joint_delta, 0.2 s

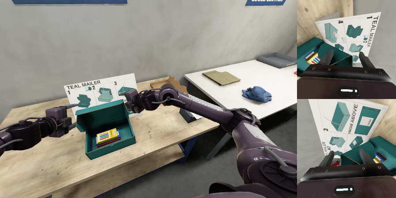R joints 52 48 -53 115 -43 -37 0, 597 -70 219, 74 42 -53, -48 -24 -85, 82. L joints 46 66 -48 119 -38 -25 1, 591 174 220, 76 -37 -53, 49 -21 85, 82. Torso joints 734. Base. Head -21 41. Camera 134 -30 633, 70 -27 -66, -36 -93 0

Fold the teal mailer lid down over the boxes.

R517498519451457627485499 L523488511440453633477499 B500500500 E500500
